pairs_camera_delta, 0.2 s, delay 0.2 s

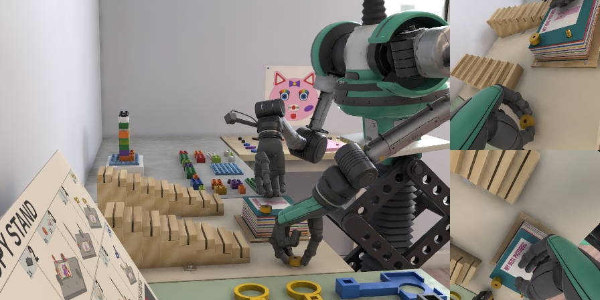R 95 84 1244, 1 51 -86, -7 86 50, 14, tips 15 32 124, 21 61 125, 4 62 125, -13 62 121, -28 64 110. L 138 205 1010, -2 98 18, 86 11 -50, 16, tips 15 -33 123, 24 -64 125, 6 -66 125, -10 -40 63, -21 -39 57. Base. Camera 391, 1 -98 -17

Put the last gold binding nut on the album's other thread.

R: position x=+0 y=+5 z=+1 rotation rx=-0.4 ry=+0.0 rz=-0.1 grip=+3 thumb thumb_x=+0 thumb_y=+1 thumb_z=+0 index index_x=+0 index_y=+0 index_z=+0 middle middle_x=+0 middle_y=+6 middle_z=+0 ring ring_x=+0 ring_y=+0 ring_z=+0 | L: position x=+0 y=-19 z=-3 grip=-15 thumb thumb_x=+1 thumb_y=-16 thumb_z=-5 index index_x=-1 index_y=+10 index_z=-3 middle middle_x=+0 middle_y=+11 middle_z=-4 ring ring_x=+0 ring_y=+0 ring_z=-5 little little_x=+0 little_y=+0 little_z=-2 | base forward=+0 left=+0 turn_left=+0.0
